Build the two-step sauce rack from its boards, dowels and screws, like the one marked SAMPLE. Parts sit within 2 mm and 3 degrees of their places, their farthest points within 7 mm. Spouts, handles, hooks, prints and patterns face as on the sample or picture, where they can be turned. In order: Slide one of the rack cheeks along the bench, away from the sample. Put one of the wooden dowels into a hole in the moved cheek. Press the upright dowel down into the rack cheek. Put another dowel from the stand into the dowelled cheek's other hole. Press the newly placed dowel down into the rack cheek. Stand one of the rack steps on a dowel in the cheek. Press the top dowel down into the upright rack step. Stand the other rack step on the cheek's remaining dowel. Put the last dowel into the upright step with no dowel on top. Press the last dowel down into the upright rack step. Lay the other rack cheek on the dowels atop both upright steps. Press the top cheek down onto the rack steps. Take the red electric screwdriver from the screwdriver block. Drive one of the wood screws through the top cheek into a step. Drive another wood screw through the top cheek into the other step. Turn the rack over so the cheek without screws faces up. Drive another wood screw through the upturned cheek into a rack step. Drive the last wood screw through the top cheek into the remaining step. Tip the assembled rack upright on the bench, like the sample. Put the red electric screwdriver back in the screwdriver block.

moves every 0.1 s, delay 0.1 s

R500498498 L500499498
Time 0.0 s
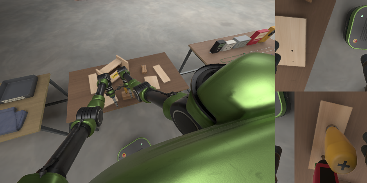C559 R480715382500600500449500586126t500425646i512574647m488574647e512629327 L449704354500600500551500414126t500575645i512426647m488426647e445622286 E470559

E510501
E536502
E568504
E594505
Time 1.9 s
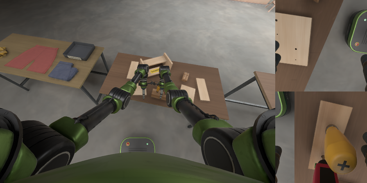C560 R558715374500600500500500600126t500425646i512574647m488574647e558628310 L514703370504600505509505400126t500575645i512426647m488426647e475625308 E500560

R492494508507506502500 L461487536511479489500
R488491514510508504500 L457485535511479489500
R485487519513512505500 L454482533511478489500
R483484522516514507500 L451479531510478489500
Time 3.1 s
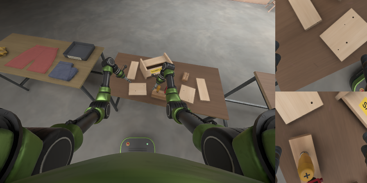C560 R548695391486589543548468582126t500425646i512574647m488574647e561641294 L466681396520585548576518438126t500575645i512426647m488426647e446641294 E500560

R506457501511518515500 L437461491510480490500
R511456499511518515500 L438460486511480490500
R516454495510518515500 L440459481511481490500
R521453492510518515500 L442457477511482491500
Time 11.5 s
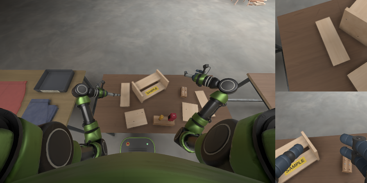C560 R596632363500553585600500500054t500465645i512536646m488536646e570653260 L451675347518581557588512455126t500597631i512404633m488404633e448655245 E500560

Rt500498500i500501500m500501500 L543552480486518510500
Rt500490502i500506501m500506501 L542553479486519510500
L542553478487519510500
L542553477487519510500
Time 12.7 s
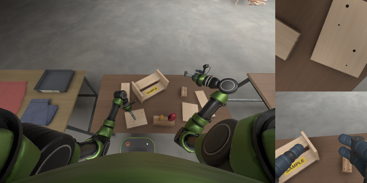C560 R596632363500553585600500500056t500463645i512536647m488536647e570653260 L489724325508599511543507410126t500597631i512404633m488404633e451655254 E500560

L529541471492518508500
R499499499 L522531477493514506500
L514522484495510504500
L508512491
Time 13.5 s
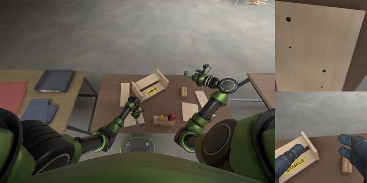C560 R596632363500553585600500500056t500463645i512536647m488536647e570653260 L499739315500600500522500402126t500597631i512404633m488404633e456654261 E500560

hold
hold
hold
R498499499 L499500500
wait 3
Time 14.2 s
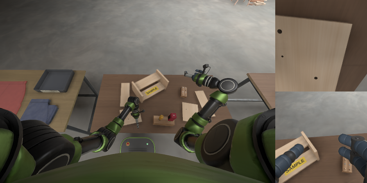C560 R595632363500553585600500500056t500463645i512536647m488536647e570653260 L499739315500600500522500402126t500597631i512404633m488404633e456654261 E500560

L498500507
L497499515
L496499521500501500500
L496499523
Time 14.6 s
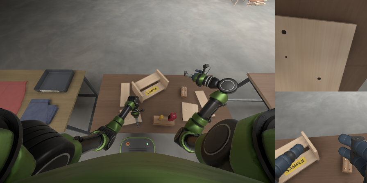C560 R595632363500553585600500500056t500463645i512536647m488536647e570653260 L498739319500600500521500402126t500597631i512404633m488404633e458653264 E500560

L497499517
hold
hold
hold
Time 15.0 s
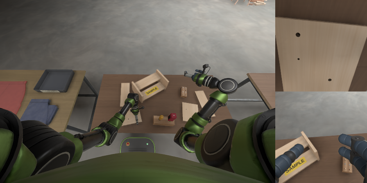C560 R595632363500553585600500500056t500463645i512536647m488536647e570653260 L498739323500600500521500402126t500597631i512404633m488404633e459652268 E500560

hold
hold
L499507500
L499514500500500499500
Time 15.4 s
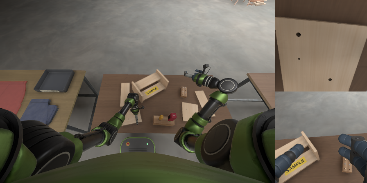C560 R595632363500553585600500500056t500463645i512536647m488536647e570653260 L498739323500600500521500402126t500597631i512404633m488404633e459652268 E500560

L499522500
L499526499
L499523499
L499517499
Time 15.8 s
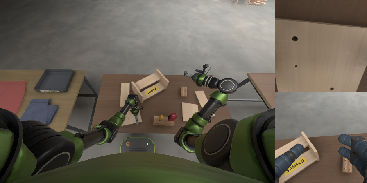C560 R595632363500553585600500500056t500463645i512536647m488536647e570653260 L497747323500600500521500402126t500597631i512404633m488404633e461651272 E500560

L499509499501500500500
hold
hold
Lt500496503i500505503m500505503
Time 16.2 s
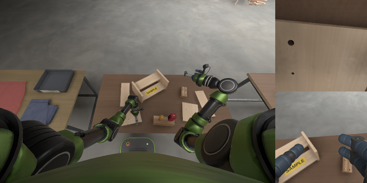C560 R595632363500553585600500500056t500463645i512536647m488536647e570653260 L497749323500600500521500402126t500597631i512404633m488404633e461650273 E500560

Lt500488508i500512508m500512508
Lt500489508i500512508m500512508
Lt500496503i500503502m500503502
Lt500494503i500500499m500500499
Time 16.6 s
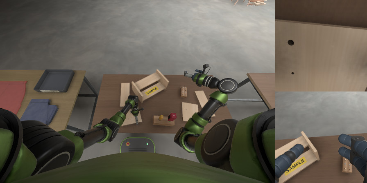C560 R595632363500553585600500500056t500463645i512536647m488536647e570653260 L497749323500600500521500402126t500591636i512411638m488411638e461650273 E500560

Lt500492504i500501499m500501499
Lt500491505i500504502m500504502
Li500506504m500506504
Li500507504m500507504
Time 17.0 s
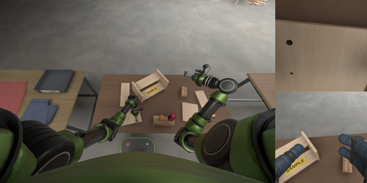C560 R595632363500553585600500500056t500463645i512536647m488536647e570653260 L497749323500600500521500402126t500589637i512410636m488410636e461650273 E500560

Lt500492504i500508504m500508504
Lt500491505i500508504m500508504
Lt500489505
Lt500489506i500508504m500508504
Rt500504500i500496500m500496500
Rt500512500i500488500m500488500 L498500497500498500500
Rt500512500i500488500m500488500 L495500495500496500500
Rt500512500i500488500m500488500 L491500492500491500500
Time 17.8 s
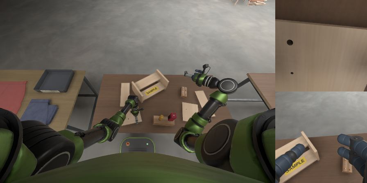C560 R595632363500553585600500500038t500472645i512527647m488527647e570653260 L497749323500600500522500402126t500588637i512411637m488411637e461650272 E500560

Rt500512500i500488500m500488500 L486501489501486500500i500509505m500509505
Rt500504499i500497499m500497499 L481501487501481500500
Rt500515494i500487496m500487496 L478500487501478500500
Rt500502499i500498499m500498499 L475500489500476500500
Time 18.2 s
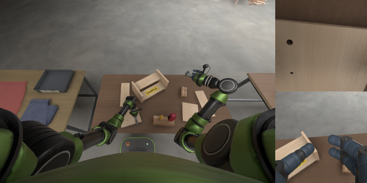C560 R595632363500553585600500500017t500483644i512517645m488517645e570653260 L493749320501600500538500407126t500589637i512411637m488411637e456653266 E500560

Rt500514495i500489497m500489497 L474501491500475500500
Rt500496503i500501502m500501502 L473501494500474500500
Rt500504499i500496499m500496499 L473501496501474500500
Rt500515493i500487495m500487495 L472501498501474500500
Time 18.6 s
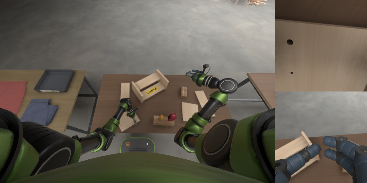C560 R595632363500553585600500500006t500489643i512512645m488512645e570653260 L486749319501600500558500419126t500589637i512411637m488411637e452654258 E500560

Rt500501500i500498500m500498500 L471501499500474500500
Rt500491504i500506503m500506503 L471501501500474500500t500491505i500509505m500510505
L470501502500474501500
Rt500493503 L470501503500474500500
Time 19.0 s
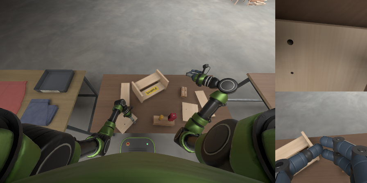C560 R595632363500553585600500500004t500489643i512511645m488511645e570653260 L478749319501600500578500437126t500589637i512412637m488412637e449655253 E500560

L469501503500474500500
L469501504500474500500
L469501504500474500500
L469501505500474500500
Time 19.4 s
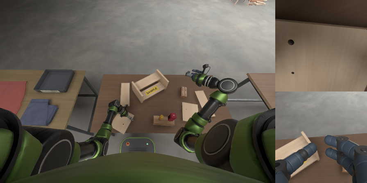C560 R595632363500553585600500500012t500485645i512514646m488514646e570653260 L468749321500600500593500463126t500590636i512412638m488413637e448655249 E500560

L469501505500474500500
L471501506500476500500
L473501506500478500500
L479501505500483500500
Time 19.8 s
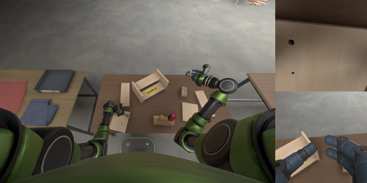C560 R595632363500553585600500500012t500485645i512514646m488514646e570653261 L459749323500600500599500488126t500590636i512413638m488413638e448655247 E500560

L484501503500488500500t500492504i500506503m500506503
L490501502t500497502i500502501m500502501
L494501501501496500500t500501499i500499499m500499499
Lt500502499i500497498m500497498
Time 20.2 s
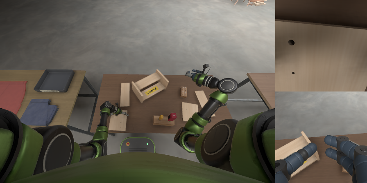C560 R595632363500553585600500500012t500485645i512514646m488514646e570653261 L455749324500600500600500498126t500592635i512412637m488412637e448655247 E500560

Lt500502498i500496498m500496498
Lt500503498i500496498m500495498
Lt500503498i500497498m500498499
hold
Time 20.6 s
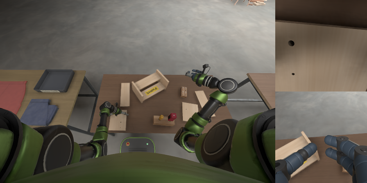C560 R596632363500553585600500500012t500485645i512514646m488514646e570653260 L455749324500600501600500499126t500596632i512407635m488408635e448655246 E500560

L500498499i500498499m500500499
L500489499m500498499
L500479499t500499500i500499499
L500471499
L500470499
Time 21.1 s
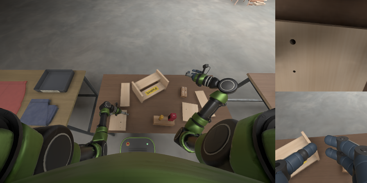C560 R596632363500553585600500500012t500485645i512514646m488514646e570653260 L455746324500600501600500499126t500595632i512406634m488406634e448655244 E500560

L500477499
hold
L499494499
hold
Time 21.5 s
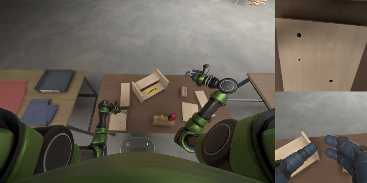C560 R595632363500553585600500500012t500485645i512514646m488514646e570653261 L455739324500600501600500499126t500595632i512407634m488406634e448655242 E500560

hold
hold
L499496500t500495504i500505504m500503502
L497492502502500500500t500487510i500512509m500511508
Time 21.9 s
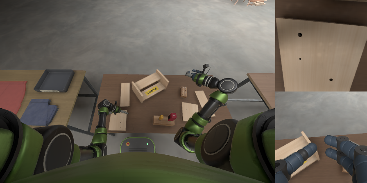C560 R596632363500553585600500500012t500485645i512514646m488514646e570653260 L455738324500600501600500499126t500592634i512409636m488407635e448655242 E500560

L493484504504500500500t500488509m500511507
L490477507507500500500t500487509i500514509m500511507
L486468510509500500500t500485505i500515506m500514507
L484463512510500500500t500484504i500515504m500512506
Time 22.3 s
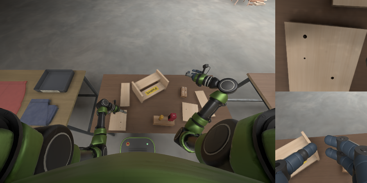C560 R596632363500553585600500500012t500485645i512514646m488514646e570653260 L453732326500600507600500499126t500577644i512423645m488420643e449655240 E500560

L483459513511500500500t500487501i500512501m500511503
L482458514512500500500t500488500i500513500m500510501
L482457514512500500500t500489500i500512500m500513500
L482458514512500500500t500489500i500512500m500512500
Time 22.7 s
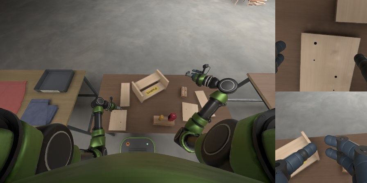C560 R596632363500553585600500500012t500485645i512514646m488514646e570653260 L447719331500598519600500499105t500560646i512441646m488435647e450655237 E500560

L482458513511500500500t500489500i500513500m500512500
L482458513511500500500t500489500i500512500m500512500
L481457514512500500500t500489500i500512500m500512500
L481457514512499500500t500489500i500512500m500512500
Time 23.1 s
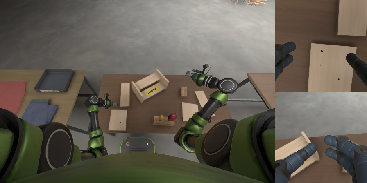C560 R596632363500553585600500500012t500485645i512514646m488514646e570653260 L442706336500595531600500499077t500547646i512455646m488450646e451655236 E500560

L482457514512499500500t500489500i500512500m500512500
L482458514512500501500t500488500i500512500m500512500
L482458514512500500500t500488500i500512500m500512500
L482458513512500500500t500495500i500505500m500512500
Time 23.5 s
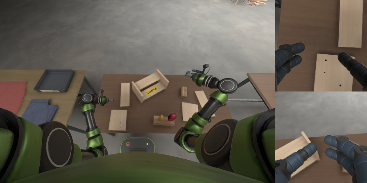C560 R596632363500553585600500500012t500485645i512514646m488514646e570653260 L436693341500590543600500499049t500533646i512469647m488464647e451655238 E500560

L482458514512500500500t500495500i500505500m500505500
L482458514512500500500m500505500
L482457514512500500500t500497499i500502500m500501500
L482457514512500500500t500494498i500504499m500505499
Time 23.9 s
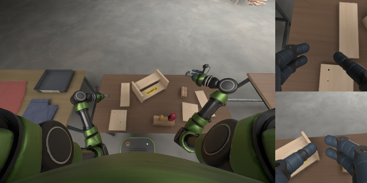C560 R596632363500553585600500500012t500485645i512514646m488514646e570653260 L430678346500583556600500499038t500527645i512474647m488471647e450655241 E500560

L482458513512500500500t500498500i500501500m500501500
L481458514512500500500t500495499i500504499m500504499
L481458513512500500500t500502501i500499501m500501501
L482458514512500500500
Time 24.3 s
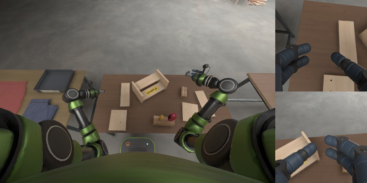C560 R596632363500553585600500500012t500485645i512514646m488514646e570653260 L425666350501576565600500499032t500524645i512476646m488474646e448655245 E500560

L482458514512499500500
L482458514512499500500i500499500
L482457514512500500500
L482458514512500500500
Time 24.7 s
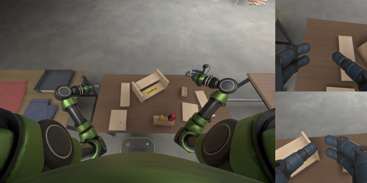C560 R596632363500553585600500500012t500485645i512514646m488514646e571653260 L420653355500568574600500500036t500527646i512474647m488474647e444655251 E500560

L482458514512500500500
L482458514512500500500
L483461512511500500500
L485465511510500500500
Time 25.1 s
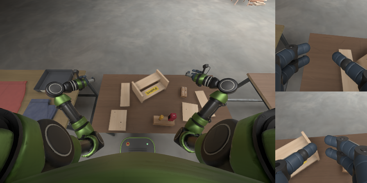C560 R596632363500553585600500500012t500485645i512514646m488514646e571653260 L414640360500558581600500500036t500527646i512474647m488474647e439654256 E500560

L489473508508500500500
L492481505
L496488503
L498494501502500500500
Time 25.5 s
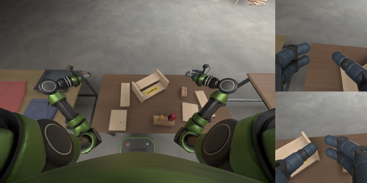C560 R596632363500553585600500500012t500485645i512514646m488514646e571653260 L411633363500552585600500500036t500527646i512474647m488474647e436654260 E500560

hold
hold
hold
hold
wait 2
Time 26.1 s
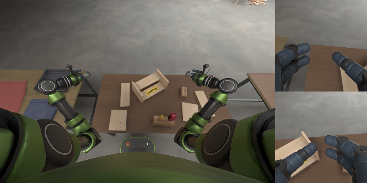C560 R596632363500553585600500500012t500485645i512514646m488514646e571653260 L411632363500551586600500500036t500527646i512474647m488474647e436654260 E500560

L501499498
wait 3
L500500498
R500503498e500503500 L500503499e500503500
R500509498e500509500 L500509499e500509500
R500517498e500518500 L500517499e500517501
R500525499e500524500 L500525499e501524500
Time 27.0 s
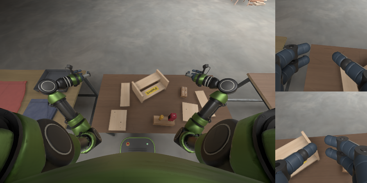C560 R596633363500553585600500500012t500485645i512514646m488514646e570653260 L411633363500551586600500500036t500527646i512474647m488474647e437654260 E500560

R500532499e498528498 L500532499e502528498
R500532499e499529499 L500532499e502529498
R500532499e499529499 L500532498e501529498
R500530499e500529500 L500530498e501529500
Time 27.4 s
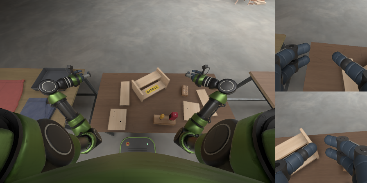C560 R596634363500553585600500500012t500485645i512514646m488514646e570654259 L411634363500551586600500500036t500527646i512474647m488474647e437654259 E500560

R500529499e500529500 L500529498e500529500
R500529499e500529500 L500528499e500529501
R500528499e500529500 L500528499e499529501
R500527498e500529501 L500527499e499529501
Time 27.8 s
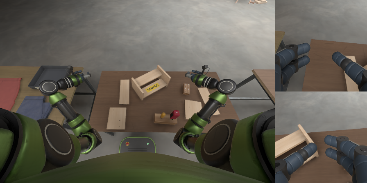C560 R596634363500553585600500500012t500485645i512514646m488514646e570655259 L411634363500551586600500500036t500527646i512474647m488474647e437655259 E500560

R500527498e500529501 L500527499e499529501
R500527498e501529501 L500527499e499529501
R500528499e501529501 L500527499e499529501
R500527499e501529501 L500527499e499529501
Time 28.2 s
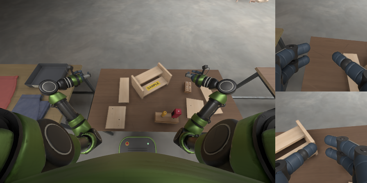C560 R596634363500553585600500500012t500485645i512514646m488514646e570654259 L411634363500551586600500500036t500527646i512474647m488474647e437654259 E500560

R500523499e502528503 L500523499e498528503
R500516499e503522504 L500517499e498522503
hold
R500503499
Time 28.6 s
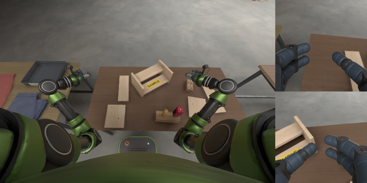C560 R596632363500553585600500500012t500485645i512514646m488514646e571653260 L411632363500551586600500500036t500527646i512474647m488474647e437654260 E500560

hold
hold
R500501499499501501500
R501502499498503502500
R503505499495507504500
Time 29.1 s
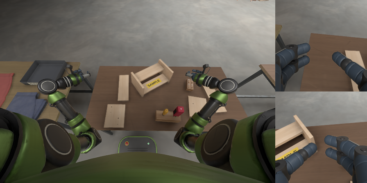C560 R596632363500553585600501499012t500485645i512514646m488514646e571653260 L411632363500551586600500500036t500527646i512474647m488474647e437654260 E500560

R505508498493511506500
R507511498490515507500
R509514498489518509500
R511516499488519510500
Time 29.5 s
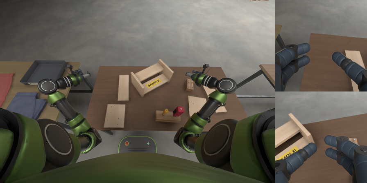C560 R598636363508561579599507485012t500485645i512514646m488514646e570654260 L411632363500551586600500500036t500527646i512474647m488474647e437654260 E500560

R513519500487520510500
R514521501487520510500
R516523502487520510500
R518526503487520510500
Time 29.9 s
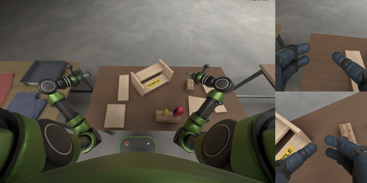C560 R602642363515572568593513466012t500485645i512514646m488514646e570653261 L411632363500551586600500500036t500527646i512474647m488474647e437654260 E500560

R520528504487520510500
R522531505487520510500
R523533506487520509500
R524536507487520509500
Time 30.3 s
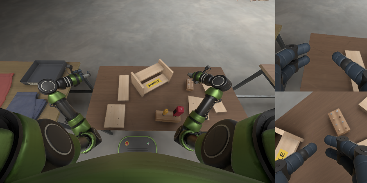C560 R609652364520584551580517442012t500485645i512514646m488514646e571653264 L411632363500551586600500500036t500527646i512474647m488474647e437654260 E500560

R525537508487520509500
R525539509487520510500
R525539510487521510500
R525540511487521509500
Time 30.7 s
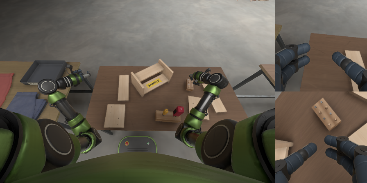C560 R617665367520592534563515424012t500485645i512514646m488514646e574651268 L411632363500551586600500500036t500527646i512474647m488474647e437654260 E500560

R525541512487520509500
R524541513487520509500
R523540513487520509500
R522540513487520509500
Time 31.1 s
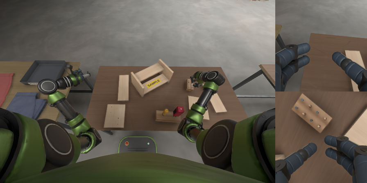C560 R624676370516597518546509412012t500485645i512514646m488514646e579648276 L411632363500551586600500500036t500527646i512474647m488474647e437654260 E500560

R520540513488520509500
R518537513489519508500
R516533511490517507500
R512524508492513505500
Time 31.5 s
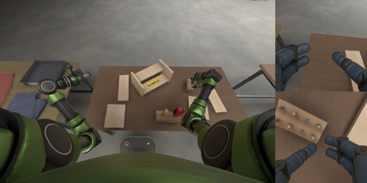C560 R630690375508600501524499403012t500485645i512514646m488514646e584643284 L411632363500551586600500500036t500527646i512474647m488474647e436654259 E500560

R509517505495509504500
R505509503497505502500
hold
hold
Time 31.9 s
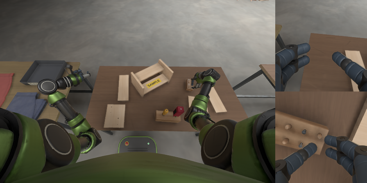C560 R632695376504600495516495401012t500485645i512514646m488514646e586640288 L411632363500551586600500500036t500527646i512474647m488474647e436654259 E500560

hold
R499499499
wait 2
R500500499
R500501499
R500502499500501500500
